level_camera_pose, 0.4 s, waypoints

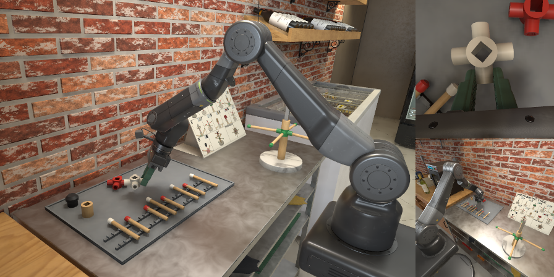R -195 507 919, -44 89 -10, -21 0 98, 20. Base. Camera 577, 2 35 94, 100 -5 0
R451627480456589490479500598020 B500500500

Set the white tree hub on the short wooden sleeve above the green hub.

R481605496460592497508507599000
